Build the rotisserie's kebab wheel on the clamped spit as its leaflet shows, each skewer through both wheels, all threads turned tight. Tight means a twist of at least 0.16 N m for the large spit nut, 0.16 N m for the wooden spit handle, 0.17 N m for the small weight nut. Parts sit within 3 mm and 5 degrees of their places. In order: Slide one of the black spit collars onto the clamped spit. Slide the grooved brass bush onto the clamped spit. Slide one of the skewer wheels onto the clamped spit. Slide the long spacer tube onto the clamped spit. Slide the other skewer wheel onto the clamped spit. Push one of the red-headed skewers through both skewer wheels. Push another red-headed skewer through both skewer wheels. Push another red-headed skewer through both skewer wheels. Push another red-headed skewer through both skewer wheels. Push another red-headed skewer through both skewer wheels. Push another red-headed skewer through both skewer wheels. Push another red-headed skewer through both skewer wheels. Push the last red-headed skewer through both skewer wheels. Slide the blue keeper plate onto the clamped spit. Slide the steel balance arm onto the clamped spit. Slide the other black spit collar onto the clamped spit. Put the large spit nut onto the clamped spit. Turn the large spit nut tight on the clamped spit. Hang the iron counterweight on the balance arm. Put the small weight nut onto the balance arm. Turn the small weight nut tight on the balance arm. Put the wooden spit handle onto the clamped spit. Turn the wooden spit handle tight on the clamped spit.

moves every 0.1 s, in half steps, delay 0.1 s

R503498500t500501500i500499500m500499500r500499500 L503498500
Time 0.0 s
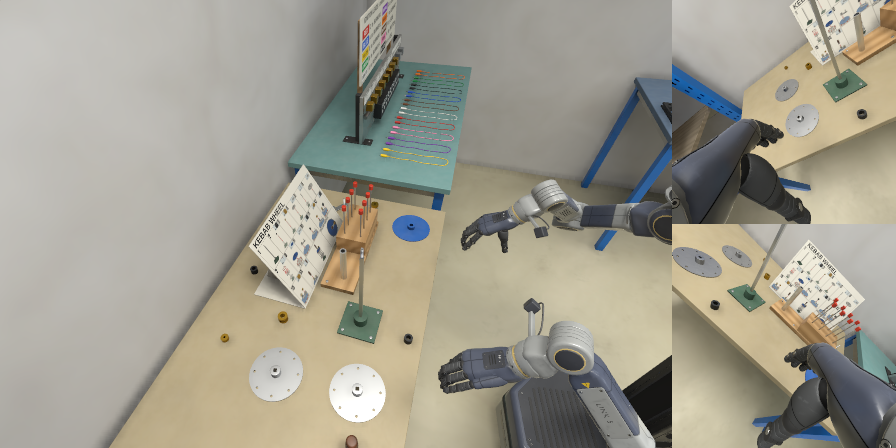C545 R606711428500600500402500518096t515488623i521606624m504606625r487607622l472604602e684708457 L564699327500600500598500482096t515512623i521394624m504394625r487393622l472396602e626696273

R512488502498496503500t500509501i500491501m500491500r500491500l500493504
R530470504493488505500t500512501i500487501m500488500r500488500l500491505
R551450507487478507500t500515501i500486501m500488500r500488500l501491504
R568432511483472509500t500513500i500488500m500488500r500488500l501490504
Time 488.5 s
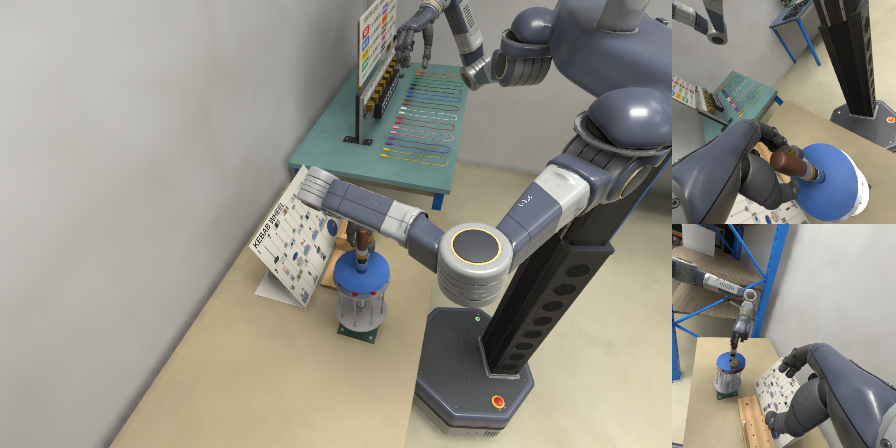C545 R551596497497591458417474451056t515511624i524582625m507582626r490540566l479539560e613621539 L507658396500600499449499414038t515480624i523427625m506427625r490459566l479461560e546600320

L504496498502404501500
L506498499502432501500e536480462
L503498500502472501500
hold
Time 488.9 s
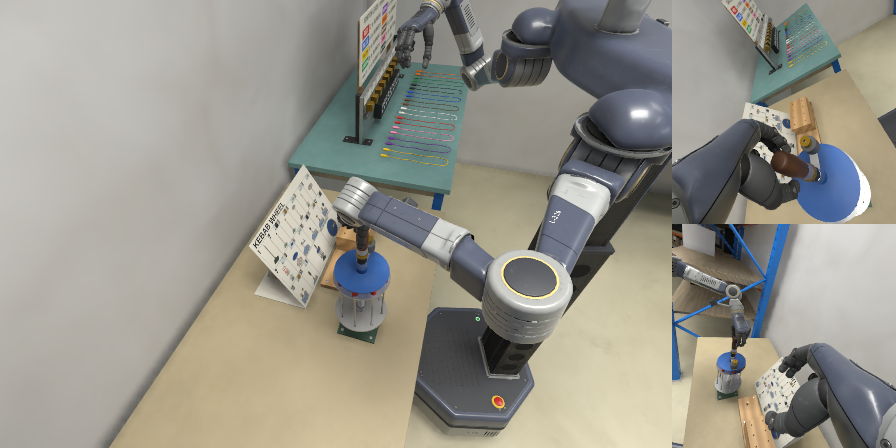C545 R551595496496591458417474451056t515511624i524582625m507582626r490540566l479539560e613621539 L508657396500600499502499400038t515480624i523427625m506427625r490459566l479461560e554597311

L500500500
Lt500499500i500502500m500501500
Lt500491500i500505500m500510500
Lt500490500
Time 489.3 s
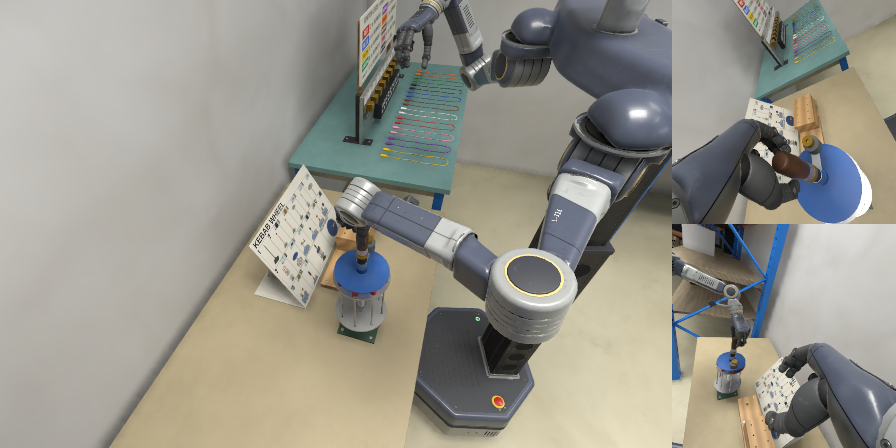C545 R551596497497591458417474451056t515511624i524582625m507582626r490540566l479539560e613621540 L507657396500600499505499400037t515480624i523428625m506427625r490459566l479461560e554596311

Lt500496500i500505500m500505500
Lt500503500i500505500m500502500
Lt501490497i500506498m500504498r500500499l500500499
Lt503473491i499512496m499511495r500500497l500500497
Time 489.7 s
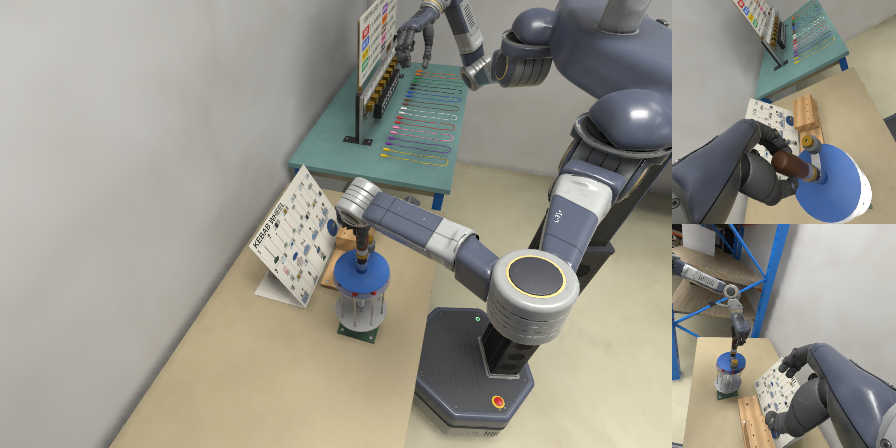C545 R551595496496591458417474451056t515511624i524582625m507582626r490540566l479539560e613621540 L508657396500600499504499400027t515476625i523432626m506435625r490459566l479461560e554596311

Lt503470490i498512496m499512495l501500497
Lt503474492i498511497m500507497r500500497
L504498501500522500500t503473490i498514496m500508497r499500497l501499497
L503498502500552500500t504472489i498515495
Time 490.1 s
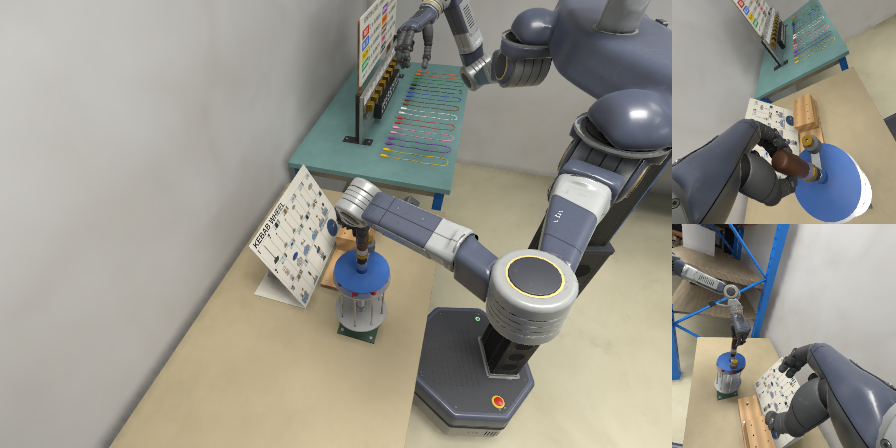C545 R551595496497591458417474451056t515511624i524582625m507582626r490540566l479539560e613621540 L507657396500600499505499400021t515472624i523433625m505440623r491459563l479461557e554596311

L503500502500568500500t503472489i498517494m500509496r500500497l500500498e461518543
L506500502500572500500t501471489i498519494r500499497l500500498
L510500500498572499500t500471489i498522493m500507497l500500498e452498557
L512500497498574499500t503476491m500503500r500499497l500499498e455496559
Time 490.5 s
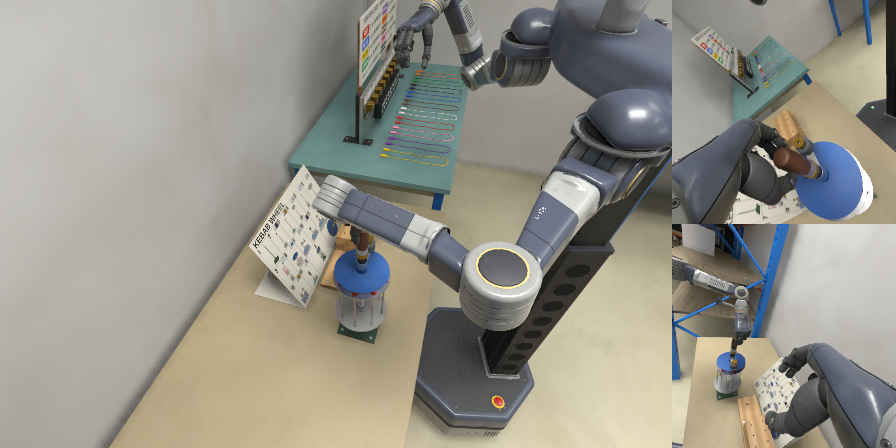C545 R550596497497591458417474451056t515511624i524582625m507582626r490540566l479539560e613621539 L506657397499600500461499408014t514467623i523431625m506446621r490459559l479460554e547600319

L513498493498574499500t507482493i499517495m500502500l500499498e459496562
L511498486498572499500t507492498i500512497m500501501r500499498e459488564
L509498479498552499500t506499500i501507498m500499501l500499499e474492546
L507500478t505502501i501505499m500497502r499499499e488494521
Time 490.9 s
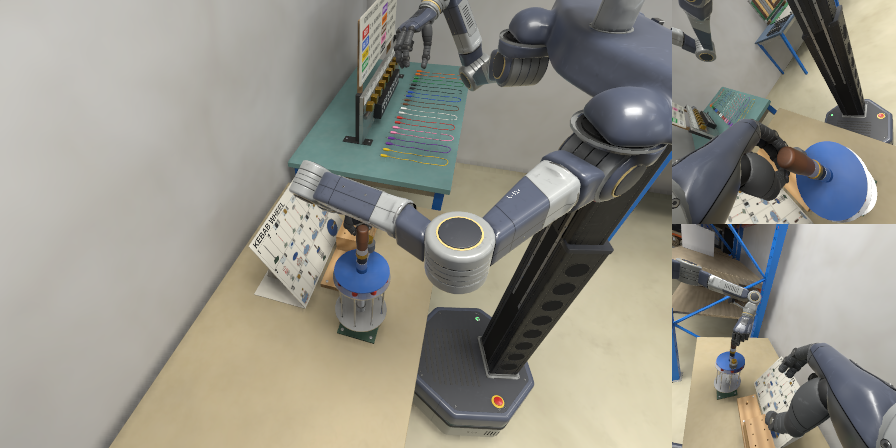C545 R551596498496591458417474451056t515511624i524582625m507582626r490540566l479539560e614622540 L507657399499600501419500441001t511458620i522436625m506447622r490458557l478459551e538599332

L506502479496506499500t505504502i501505499m500496502e494496511
Lt505505502i501504499m500496502r500499500
L502500494500500500500t506505502i501504499m501497501r500500502l501500501
Lr500501503l501501502
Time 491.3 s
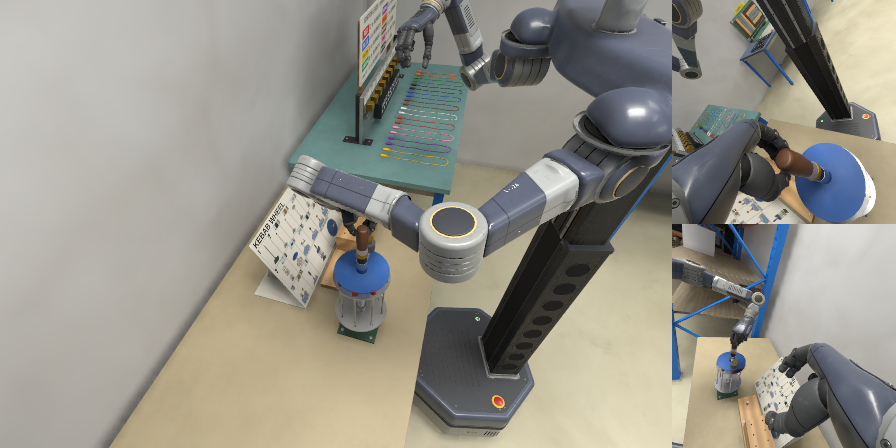C545 R551595497496591458417474451056t515511624i524582625m507582626r490540566l479539560e613621540 L508657399500600501414500449011t508464622i523433626m506443624r490457556l478459551e537598334

L501500496i500504499r500501503l501501503
Lt504499500
hold
L502498497500500500500
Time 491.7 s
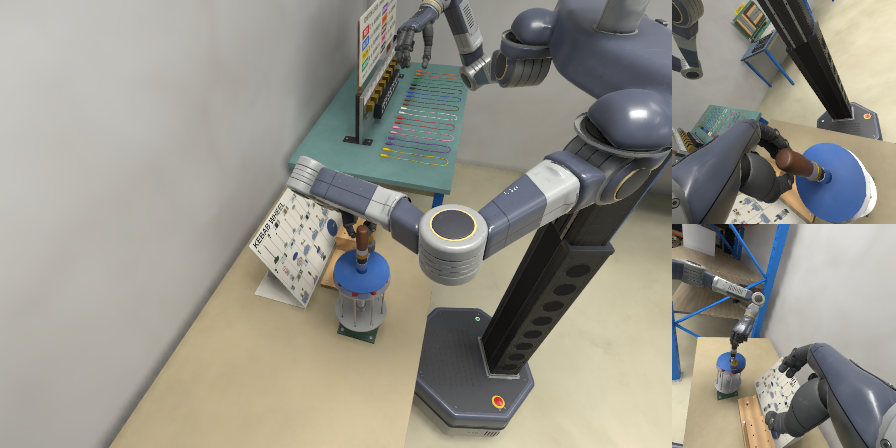C545 R551595496497591458417474451056t515511624i524582625m507582626r490540566l479539560e613621539 L508657399500600502414501449016t511468623i524433626m507441624r490458559l479460554e537598335

L502500497
L502500497
hold
hold
Lt501499500i500502500r500500501
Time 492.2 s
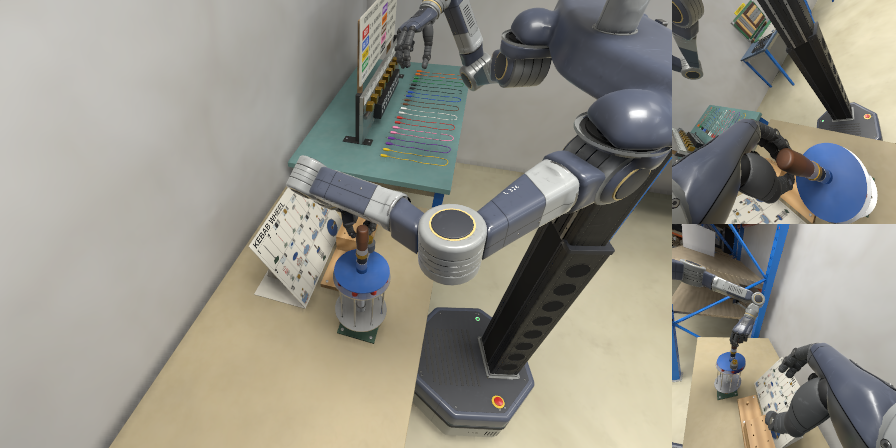C545 R551595497496591458417474451056t515511624i524582625m507582626r490540566l479539560e613621540 L508657399500600502414501449016t512468624i524434625m507441624r490458559l479460554e537598335

Li500501500r500500501
Lt500501500i500499500m500499500r500500499
Lt500502500i500498500m500497500r500500499
Lt500504500i500496500m500496500
Lt501505500i500495500m500494500
Lt502508501i499494500m500489501r500501503l500500502
Lt503507501i499497500r500501505l500500503
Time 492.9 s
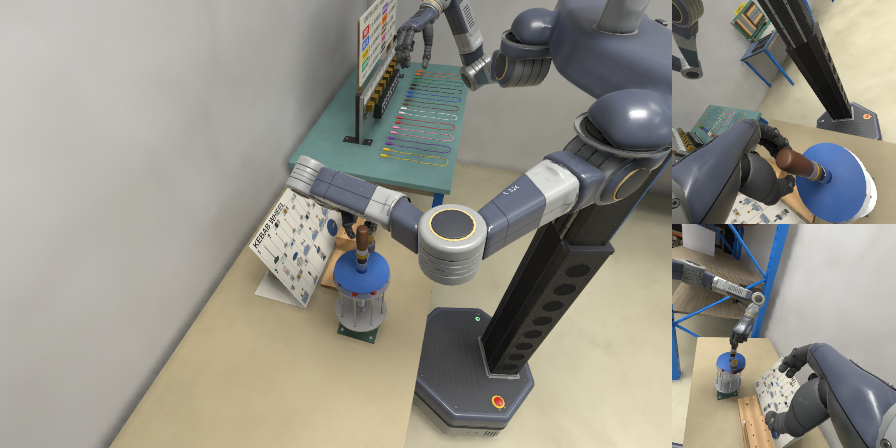C545 R551595497496591458417474451056t515511624i524582625m507582626r490540566l479539560e613621540 L508657399500600502414501449024t512472624i525429626m507437624r490458559l479460554e537598335

hold
Li500501500m500497500r500501503
Lr500500502l500500502
hold
L502500494497492500500r500500501
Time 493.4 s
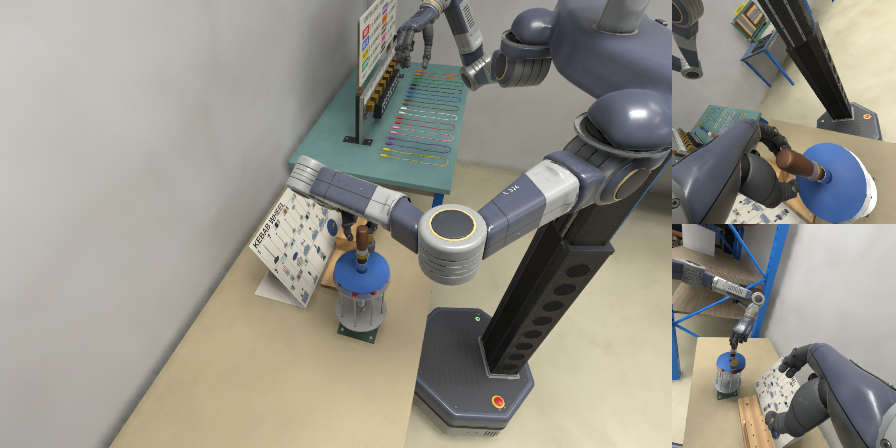C545 R551595497496591458417474451056t515511624i524582625m507582626r490540566l479539560e613621540 L508657399500600502414501449037t514479625i524427626m507427625r490460565l479460557e537598335

L507502475494456501500l500501501
L511504460496422499500e554508413
L509502469498408499500e559500414
L506500487500406500500e559498427
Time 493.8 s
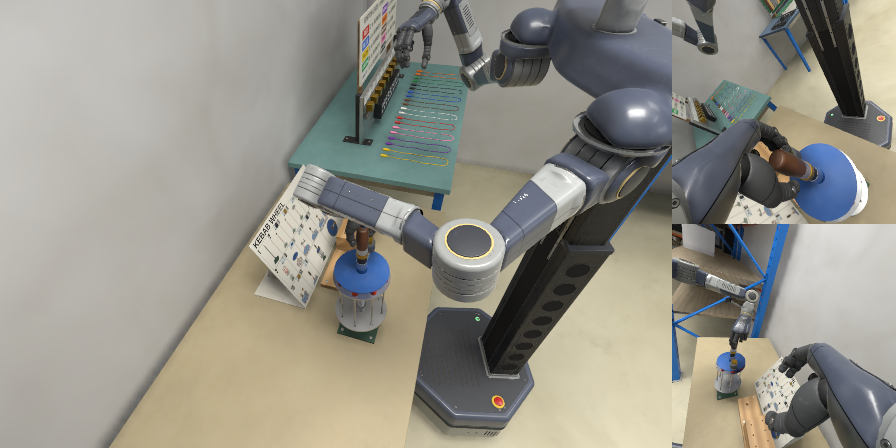C545 R551596497497591458417474451056t515511624i524582625m507582626r490540566l479539560e613621539 L508657395500600498434499425037t514479625i524427626m507427625r490460566l478460559e543599325

L501498496500406500500m500503500l501500500e558496437
L498498499502414501500m499505499
L497498498502448501500i499501499m499506499
L498500496m499506499
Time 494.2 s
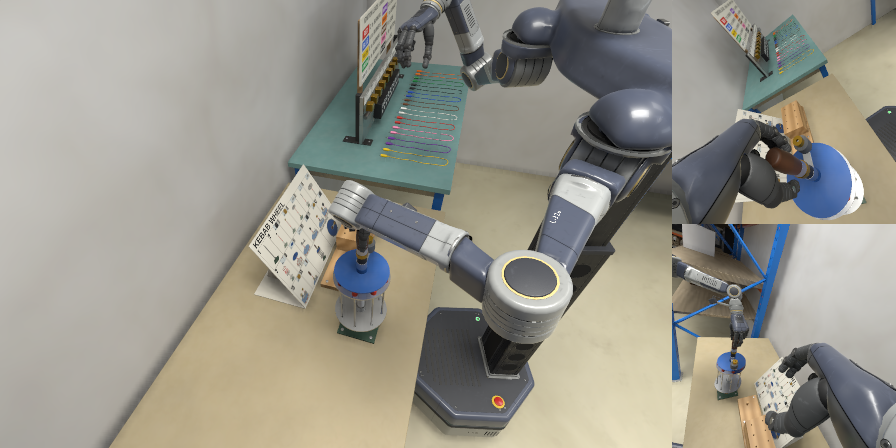C545 R551595497496591458417474451056t515511624i524582625m507582626r490540566l479539560e613621539 L509657394501600499496499400040t514479625i524426626m507424626r490460566l479461559e555598311

Li499502499m500506499
hold
Lt501494500i499500500m500503499
Li500499500m500501499
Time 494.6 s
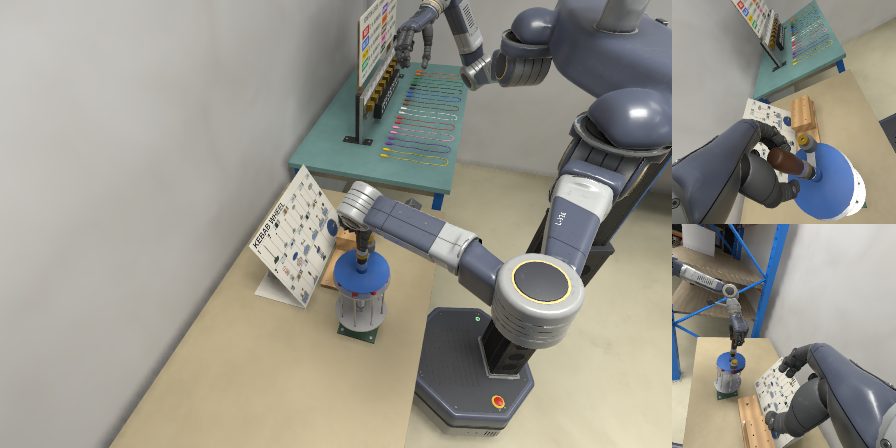C545 R551596497497591458417474451056t515511624i524582625m507582626r490540566l479539560e613621539 L509657394502600500504499400039t514479625i524426625m506426626r490460566l479461559e556598310

L502500494t500494499
L502500494t500495499
Lt500495499i500502500m500504499
Lt502484496i499509499m500510498r500500498l500500498
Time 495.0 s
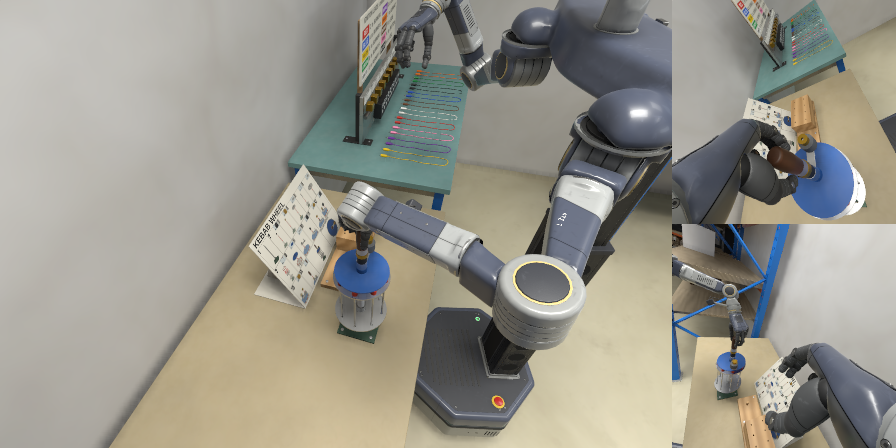C545 R551595497496591458417474451056t515511624i524582625m507582626r490540566l479539560e613621539 L509657394501600500504500400033t515472624i524424625m506424626r490460566l479461559e556598309

Lt503472489i498516497m500517495r500500497
Lt504468484i498520495m499521492r500500497l500500497
L502500494499508502500r500500497
L502500494499534502500t504470485i498521495m500521492r500500497l501499498e477500520
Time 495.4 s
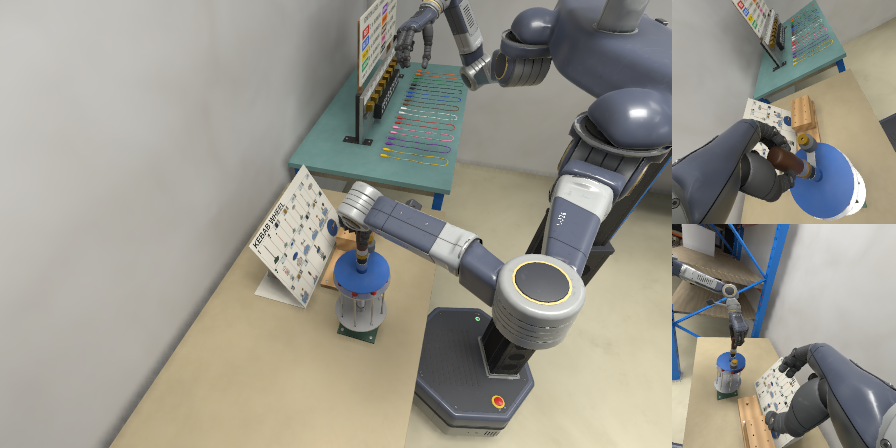C545 R551596497497591458417474451056t515511624i524582625m507582626r490540566l479539560e613621539 L509657394501600500504500400023t516465622i524426625m506426625r490460563l479460557e556598309

L501498496500558500500r500500497l501499498
L504500495498570499500t502471485i498522494r500500497l500499498
L507500495498574499500t499471485l500500498e453506552
L511500493498576499500t495471485m501518493r500499497l500500498e452496557
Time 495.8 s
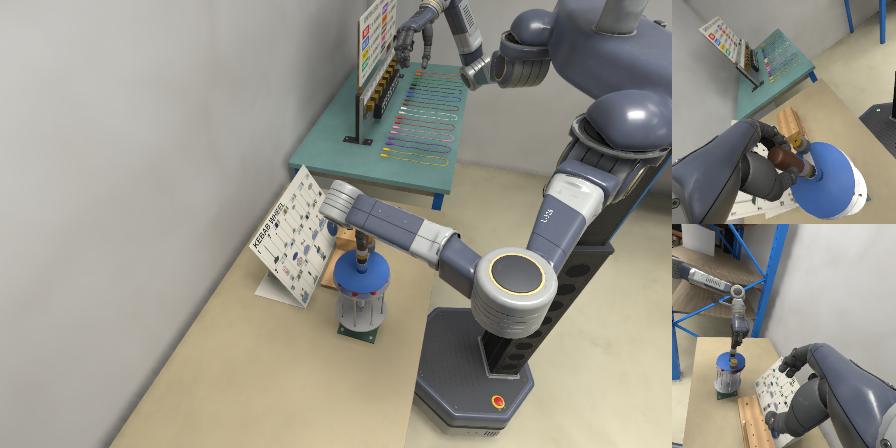C545 R551596497497591458417474451056t515511624i524582625m507582626r490540566l479539560e613621540 L508657394501600499470500405022t522464622i524426625m505429625r490460560l479459554e550600315

L512498492498578499500e453494562
L507498491499576502500t491471485i498518495l500499498e453490565
L501500493499568502500i498513497m501519493r499499499e461490561
L497498498500542500500t495471485m500523491
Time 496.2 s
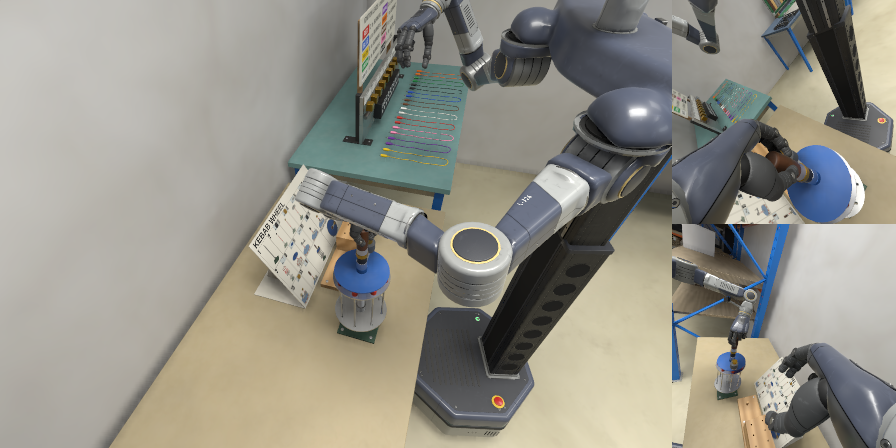C545 R551595497496591458417474451056t515511624i524582625m507582626r490540566l479539560e613621539 L510657393500600499424499434014t521462622i523437623m505428625r491459557l479459552e541599327

Lt500479489i499506498m499522492r499499499
Lt499486493i499509497m499520493r500499499
Lt498490496i499509497m500518494r500498499
L499500502500500500500t497494498i499508498m500516495
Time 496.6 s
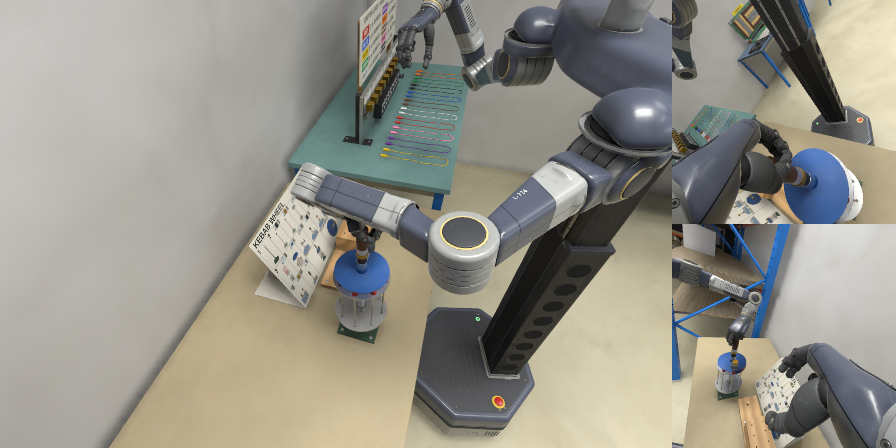C545 R551595496496591458417474451056t515511624i524582625m507582626r490540566l479539560e613621539 L511657392501600499414500450000t521446616i523439623m506432624r490458556l478458551e539598331

Lt497493497i499509498m500517494
Lt497492496m499516494
Lt498491496i499510497
hold
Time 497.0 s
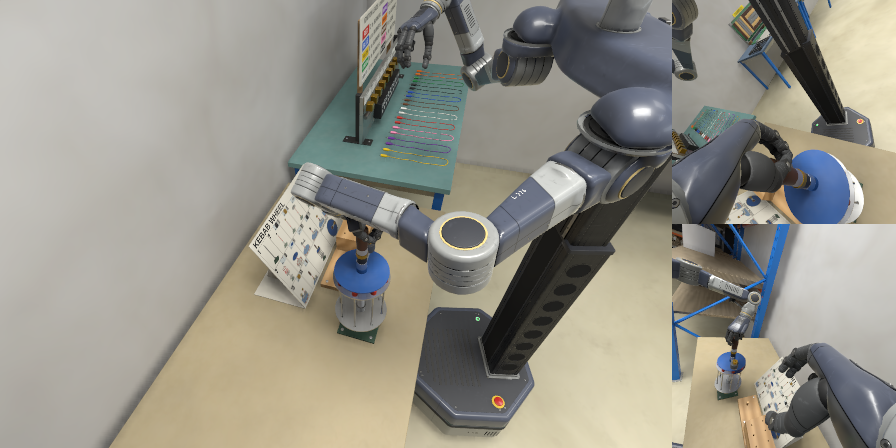C545 R551595496496591458417474451056t515511624i524582625m507582626r490540566l479539560e613621539 L511657393502600499414501450000t521446617i523439624m507435625r490457556l478458551e539599331

Lt497499499i499506498m499511496r500501502l500500501
Lt495517505i500497500m499501499r500504504l501503503
Lt494532506i501489501m500494500r500502508l501502505
Lt494534507i501488502m500492501r500501505l500501504
L494500501t493530504i501492501m500493501r500500503l500500503
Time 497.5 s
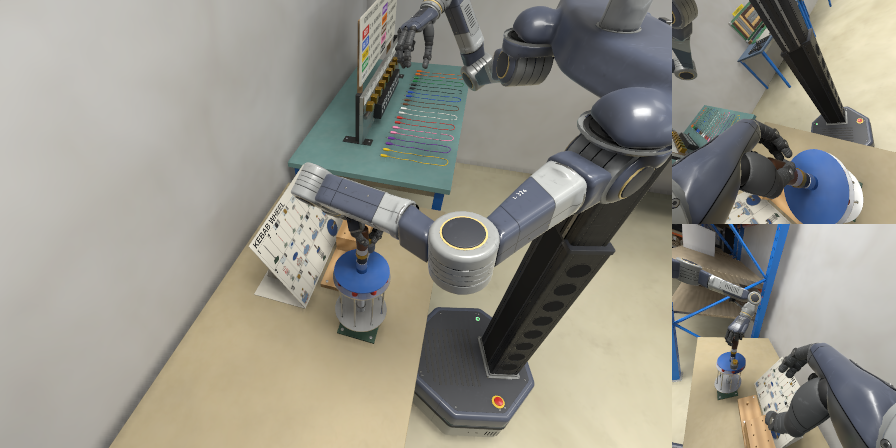C545 R551595496496591458417474451056t515511624i524582625m507582626r490540566l479539560e613621539 L510658393501600499414500449028t517472623i524429625m506429625r490460563l479461556e539599331

Lt497512501i500498500m500496500r500500502
Lt500501500r500500502l500500502
L506496499500496503500t501496500m500501500r500500502
L496496512500464503500r500500502l500500502
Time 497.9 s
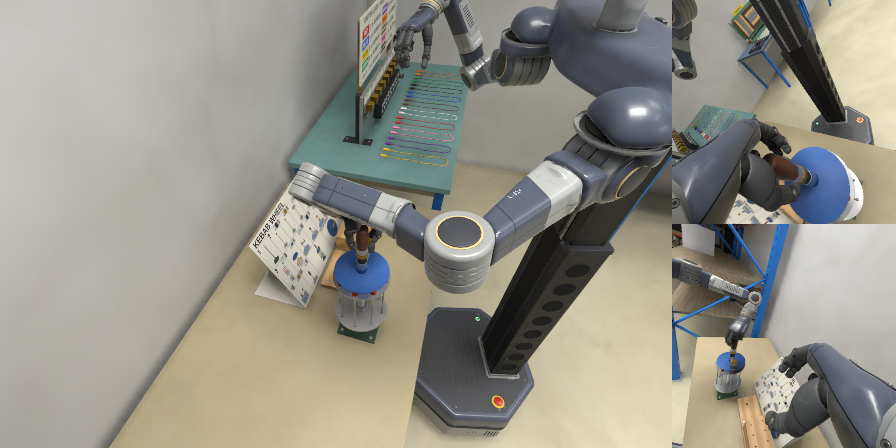C545 R551596497496591458417474451056t515511624i524582625m507582626r490540566l479539560e614621539 L510658393501600499414500449041t514482624i524427625m506425625r490460564l478461558e539598331

L483496525502428504500m500502500e523508465
L485498519500410503500l501500501e538506446
L496498505502404501500e552504432
L502500497502404501500
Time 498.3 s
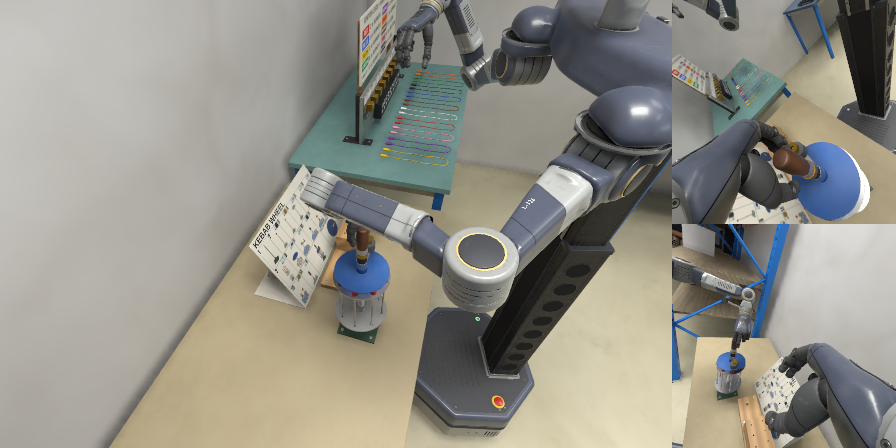C545 R551595497497591458417474451056t515511624i524582625m507582626r490540566l479539560e614621539 L507657397499600498452498412038t515480624i524427625m506427625r490460566l479461559e543600324

L505500497502410501500e552486442
L504498501502442501500
L503498500502478501500
hold
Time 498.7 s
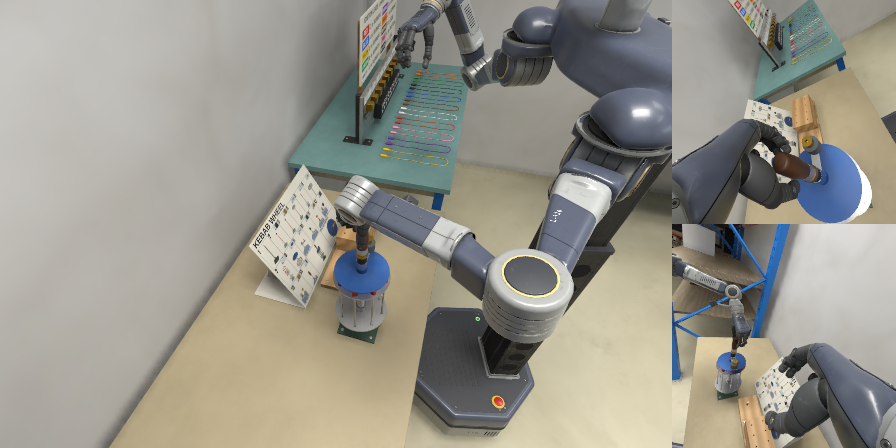C545 R551595496496591458417474451056t515511624i524582625m507582626r490540566l479539560e614621539 L507657397500600499504499400038t515480624i524427625m506427625r490460566l479461559e553597312

L500500500
Lt500497500i500503500m500503500
Lt500490500i500505500m500510500
L502498497500500500500t500493500i500505500m500505500
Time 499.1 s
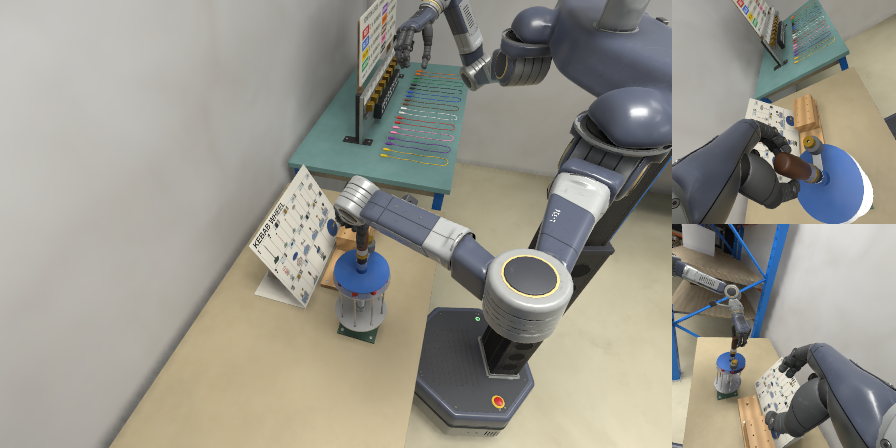C545 R551596497497591458417474451056t515511624i524582625m507582626r490540566l479539560e613621539 L507657397500600499504499400035t515478624i524429625m506429625r490460566l479461559e554597312

Lt500501500i500505500m500505500
Li500505500m500503500
Lt501492498i500502499m500503499
Lt502479495i499506498m500507497r500500497l500500498
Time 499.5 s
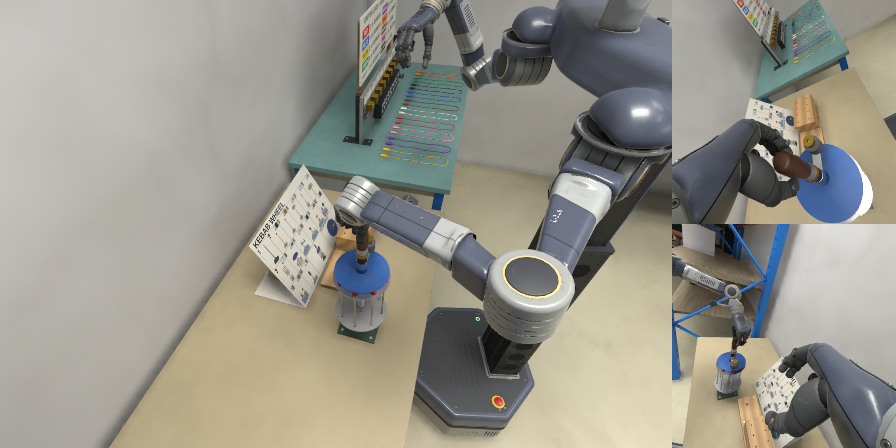C545 R551595496496591458417474451056t515511624i524582625m507582626r490540566l479539560e613621539 L507657397500600499504499400028t515478625i524434626m506436625r490460566l479461559e554597312

Lt502473492i498509497m499509496
L503498500500504500500t503472491i498512496m499509496r500500497l501500497
L503498502500528500500t503471489i498516495m499507497r500500497
L503498505500554500500t504470488i498518494m500507497r500500497l501499498e468514533
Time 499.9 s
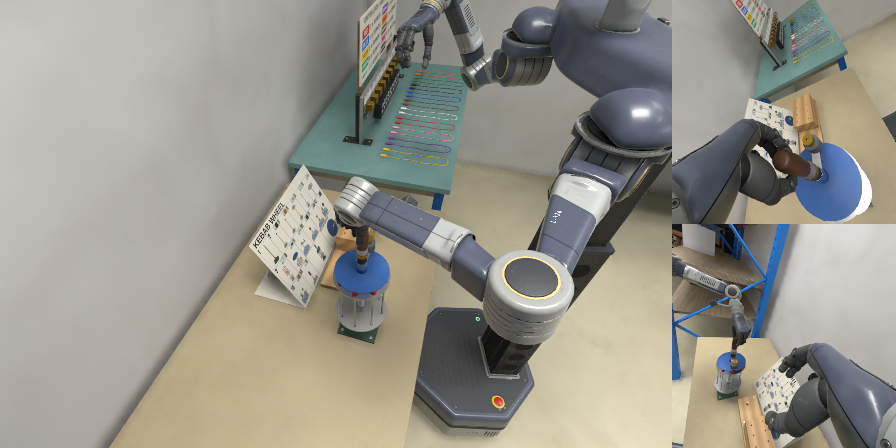C545 R551595496496591458417474451056t515511624i524582625m507582626r490540566l479539560e613621539 L507657396500600499501499400019t515471624i524433625m505442622r490460563l479461557e554597312

L506500505500568500500t505471488i497520493r500500497l500500498
L509500502498574499500t508477492i497522493m500504499r500500497l500500498e456504552
L511498499498574499500t508484494i499515496m500501500l500500498e454496558
L512498492498572499500t507491498i500512498m500501501r500499497l500499498e458496559
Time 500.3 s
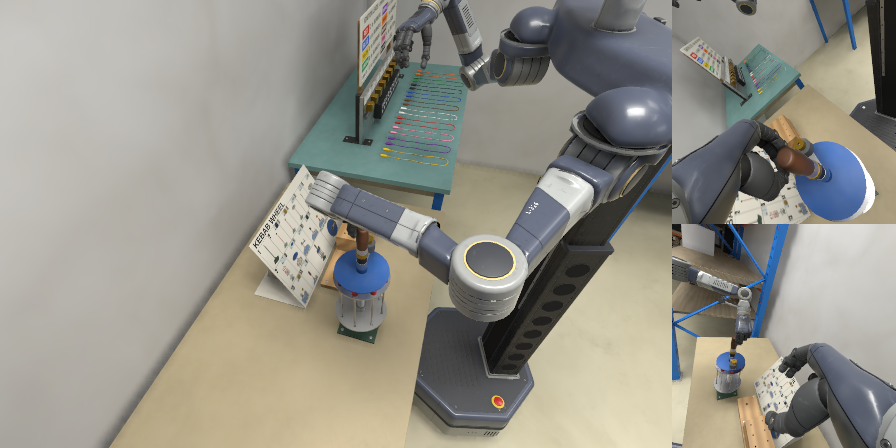C545 R550596497497591458417474451056t515511624i524582625m507582626r490540566l479539560e614621539 L506657399499600500446499416000t511456620i522437625m506447621r490460559l479460554e543600324

L511500486498572499500t505497500i500507498m500499501l500499498e459490562
L509500482498570499500t504502502i500505499m500498502
L507500482498546499500t504504502i500504499m500497502r500499499l500499499
L505502481496518499500t504505502i501505499m501497502
